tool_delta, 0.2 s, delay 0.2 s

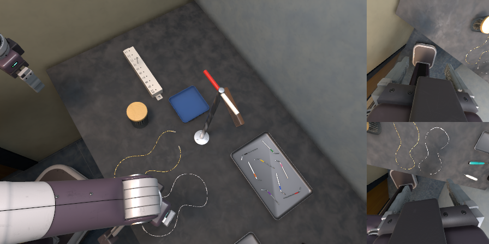R -50 621 19, 0 100 0, 84 0 -54, 94. L -416 634 357, 0 100 0, 84 0 -54, 94. Base. Camera 922, 5 94 34, 100 -5 0

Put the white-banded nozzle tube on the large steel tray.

R501499500 L501499500 B498495510
